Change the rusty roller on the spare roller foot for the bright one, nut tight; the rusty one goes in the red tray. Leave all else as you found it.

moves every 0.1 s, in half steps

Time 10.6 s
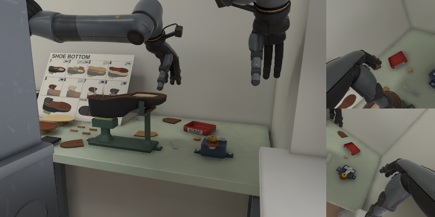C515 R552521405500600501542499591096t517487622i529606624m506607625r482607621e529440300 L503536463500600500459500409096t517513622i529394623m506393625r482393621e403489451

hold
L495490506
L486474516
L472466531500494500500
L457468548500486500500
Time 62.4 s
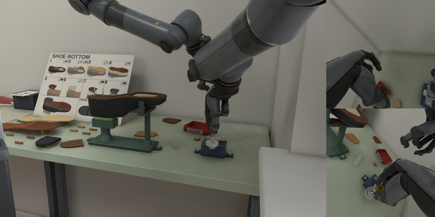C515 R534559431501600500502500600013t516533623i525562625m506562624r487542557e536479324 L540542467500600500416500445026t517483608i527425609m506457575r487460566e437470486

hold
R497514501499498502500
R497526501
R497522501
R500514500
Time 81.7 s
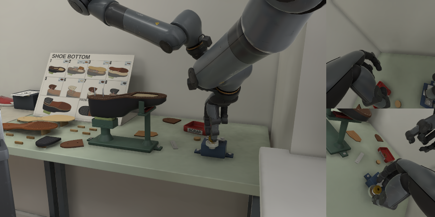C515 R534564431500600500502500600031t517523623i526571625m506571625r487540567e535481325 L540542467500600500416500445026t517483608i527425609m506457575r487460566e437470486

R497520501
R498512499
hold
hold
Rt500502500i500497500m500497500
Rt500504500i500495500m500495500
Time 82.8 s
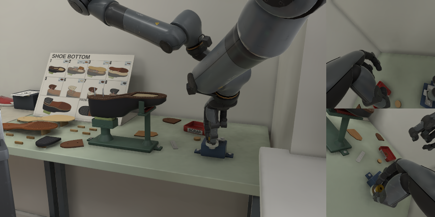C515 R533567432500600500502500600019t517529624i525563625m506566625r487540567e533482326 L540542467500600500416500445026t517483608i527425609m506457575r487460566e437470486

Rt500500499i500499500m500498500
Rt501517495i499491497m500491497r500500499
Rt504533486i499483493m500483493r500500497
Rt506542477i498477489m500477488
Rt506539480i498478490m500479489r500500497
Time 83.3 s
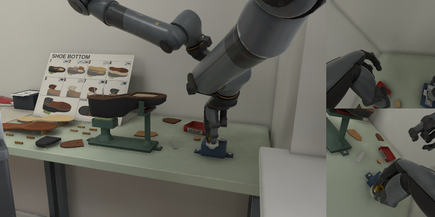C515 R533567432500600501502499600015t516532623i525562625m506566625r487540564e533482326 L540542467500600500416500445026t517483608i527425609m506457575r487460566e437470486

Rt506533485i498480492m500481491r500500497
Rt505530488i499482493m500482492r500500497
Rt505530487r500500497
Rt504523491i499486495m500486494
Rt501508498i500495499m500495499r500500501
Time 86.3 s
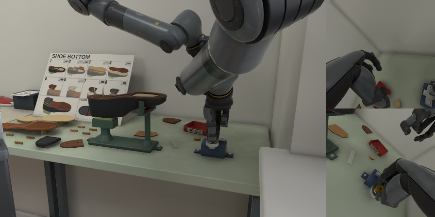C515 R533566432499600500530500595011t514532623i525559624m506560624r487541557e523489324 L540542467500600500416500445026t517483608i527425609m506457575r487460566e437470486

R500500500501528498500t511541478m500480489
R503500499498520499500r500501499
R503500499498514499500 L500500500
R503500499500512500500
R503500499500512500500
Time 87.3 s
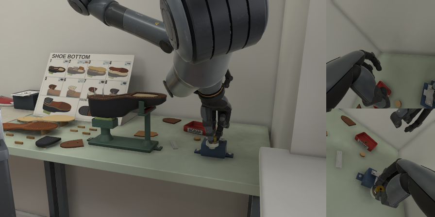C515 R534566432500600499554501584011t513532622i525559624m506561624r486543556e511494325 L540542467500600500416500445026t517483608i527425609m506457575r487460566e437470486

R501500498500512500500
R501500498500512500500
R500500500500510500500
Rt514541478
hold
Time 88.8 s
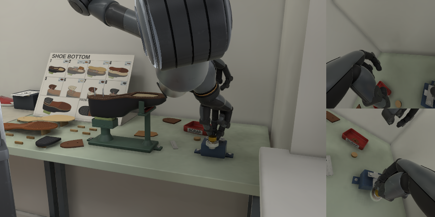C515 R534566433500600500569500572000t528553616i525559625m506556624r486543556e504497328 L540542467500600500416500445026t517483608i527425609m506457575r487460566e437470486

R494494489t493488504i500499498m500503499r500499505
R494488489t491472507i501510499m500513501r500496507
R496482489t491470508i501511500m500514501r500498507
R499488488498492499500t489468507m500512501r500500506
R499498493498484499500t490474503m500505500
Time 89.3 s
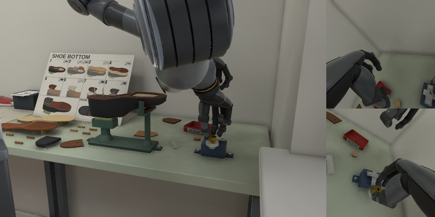C515 R533563431500600499567500575030t518523624i526570625m506571625r487540566e504497326 L539541466500600500416500445026t517483608i527425609m506457575r487460566e437470486

R502496501500474500500t496492500i500501500m500501500
R502496501499466502500t500502500m500499500
R499494502499462502500e556478484 L499500502
R498494499502462501500t501504500
R499494497502464501500
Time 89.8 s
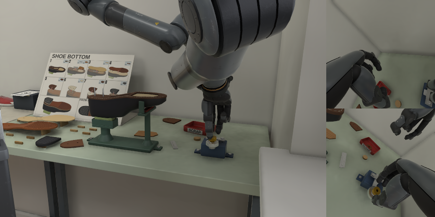C515 R534562432501600499543500590032t516522624i526570625m506571624r487541567e516492323 L540542467500600500416500445026t517483608i527425609m506457575r487460566e437470486

R501494498499466502500
R503496499499474502500
R503498499499482502500 L502500501
hold
R498498499500498500500
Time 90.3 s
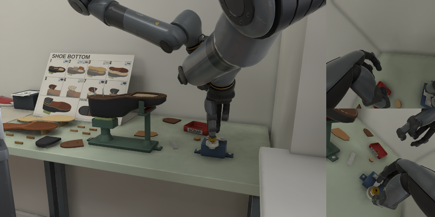C515 R534561432500600499522501597031t516522624i526570625m506571624r487541567e525487322 L540542467500600500416500445026t517483608i527425609m506457575r487460566e437470486

hold
hold
R502510501t500503500i500498500m500497500
R502522501502500501500t501506499i500497500
R500524500t500502500i500498500m500498500
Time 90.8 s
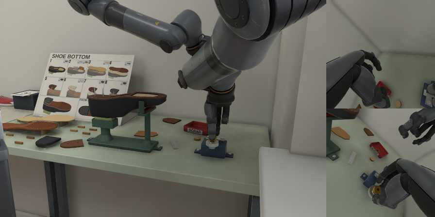C515 R534563432500600500522500597027t517525624i526569625m506569624r487541567e524488323 L540542467500600500416500445026t517483608i527425609m506457575r487460566e437470486

R500518500t501507499i500496499m500497499r500500499
R500510500t500499500i500500499m500500501r500499500
Ri500501500m500501500
Rr500500501
Rt500501501i500499501m500497500
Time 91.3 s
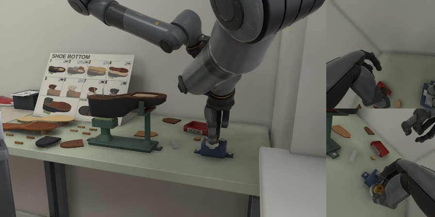C515 R534566431500600500522500597026t517526623i525568624m506568624r487540567e523489323 L540541467500600500416500445026t517483608i527425609m506457575r487460566e437470486

Rt500504500i500496500m500495500
Rt500505500i500495500
Rt500505500i499495500m500495500
Rt500504500i500495500m500495500
Rt500499500i500499500m500495500
Rt502516494i499492497m500493496r500500498
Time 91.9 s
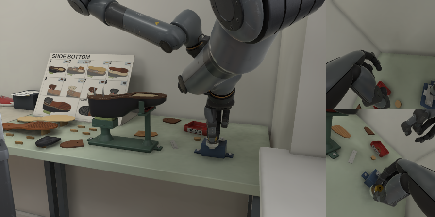C515 R534566432500600500522500597016t517530624i525563625m506562625r487540567e523489323 L540542467500600500416500445026t517483608i527425609m506457575r487460566e437470486

Rt504533485i499484493m500486492r500500497
R498500499t505536483i499482493m500485491
Rt504531487i499484494m500487494r500500497
Rt505530487r500500497
Rr500500497
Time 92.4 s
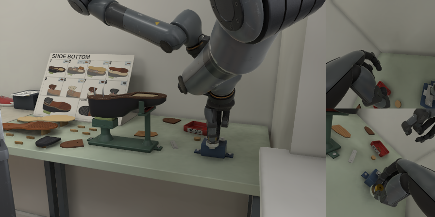C515 R534566431500600500522500597012t516533623i525562624m506560624r487540563e523489323 L540542467500600500416500445026t517483608i527425609m506457575r487460566e437470486

Rr500500497
R499498502500502500500
R499498502500514500500r500500497
R499498502501528498500t505532485i499483493m500486493
R499498502501536498500t506536482i498481492m500484491r500501498 L498500499
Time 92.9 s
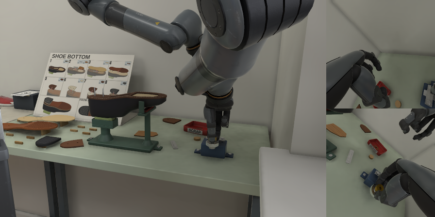C515 R534566431500600500529500596012t515533623i525562624m506560624r487540559e518491323 L540542467500600500416500445026t517483608i527425609m506457575r487460566e437470486

R500498500500536500500t508539479i498479491m500482490
R502498501500536500500t511541477i498478491m500481489r500501499
R502498501499538497500m500480489r500501499e454516514
R500498500499538497500m500481490r500501499
R500498500500534500500
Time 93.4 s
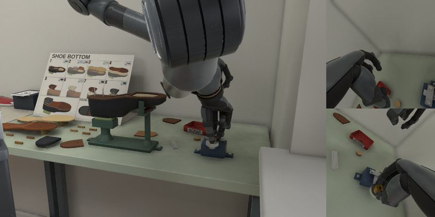C515 R534566431500600500560500580010t511534622i525562624m506559623r487542557e505496326 L540541467500600500416500445026t517483608i527425609m506457575r487460566e437470486

R499498502500520500500t514540478i498477490m500485492
hold
hold
R499498502500502500500t512532486i499482493m500488494
R499496502t504512497i499494498m500496498
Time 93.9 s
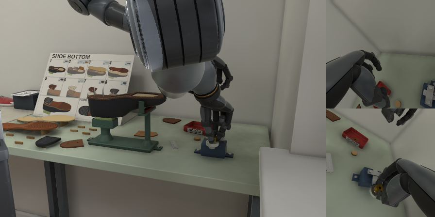C515 R534566431500600500569500572010t512534622i525562624m506558623r486542557e502497327 L540542466500600500416500445026t517483608i527425609m506457575r487460566e437470486

Rt499500500i500501500m500500499
R499496502t498500499m500501500
R500494500t499500499i500502500m500501500
R500494500t500499499i500502500m500502500
R498490499t502495500i501506500m500505500r500499502
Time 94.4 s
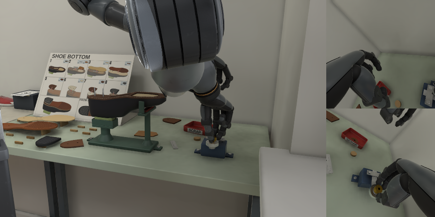C515 R534565431500600500570500572016t510530622i525565625m506561623r486542557e502497327 L540542467500600500416500445026t517483608i527425609m506457575r487460566e437470486

R498484499t504495500i500504500m500506500r500499504
R493468497t505491501i501508500m500511501r500498506
R486450491t504488501i501512500m500514501r500499506
R472438480t503485501i501516500m500516501r500499505
R459438474t501487500i501512500m500513500r500500504
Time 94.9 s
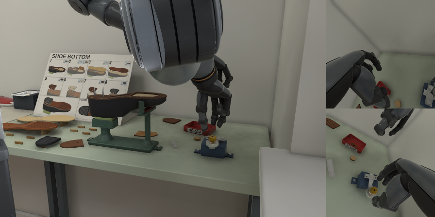C515 R532556430500600500570500572040t515519623i526577625m506575624r487540563e500497323 L540542467500600500416500445026t517483608i527425609m506457575r487460566e437470486

R461452475t501492500i501506500
R470470484i500501500m500503500
R484486492
hold
hold
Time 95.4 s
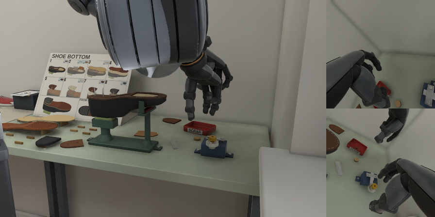C515 R524547425500600500570500572060t517509623i527585625m506585624r487540566e496496318 L540542467500600500416500445026t517483608i527425609m506457575r487460566e437470486

hold
hold
hold
hold
hold
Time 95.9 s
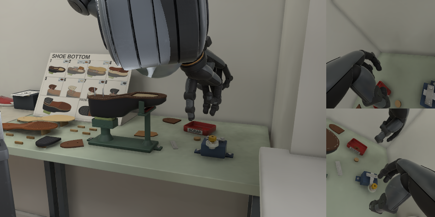C515 R524547425500600500570500572060t517508623i527585625m506585624r487540566e496496318 L540542467500600500416500445026t517483608i527425609m506457575r487460566e437470486

hold
hold
hold
hold
hold
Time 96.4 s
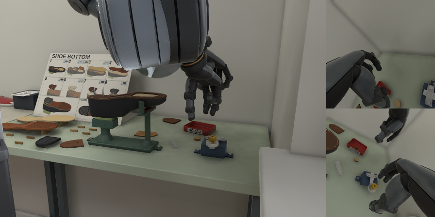C515 R524547425500600500570500572060t517508623i527585625m506585624r487540566e496496318 L540542467500600500416500445026t517483608i527425609m506457575r487460566e437470486

done
